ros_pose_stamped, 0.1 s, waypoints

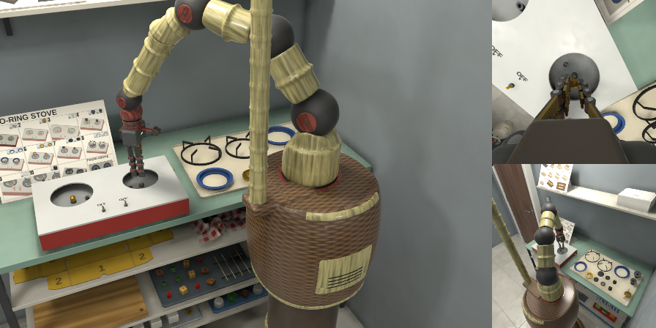R 515 400 117, 0 0 -100, 83 -55 0, 15. Base. Camera -943 639 1079, 76 -34 -55, -40 -92 1
pose: {position: {x: 0.5149, y: 0.3999, z: 0.1175}, orientation: {x: 0.881, y: 0.474, z: -0.002, w: 0.001}}
gripper: {position: 0.0152}
base: {forward: 0.0000, left: 0.0000, turn_left: 0.000}

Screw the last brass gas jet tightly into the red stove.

pose: {position: {x: 0.5148, y: 0.3999, z: 0.1075}, orientation: {x: 0.881, y: 0.474, z: -0.002, w: 0.001}}
gripper: {position: 0.0085}
base: {forward: -0.0002, left: -0.0006, turn_left: -0.001}
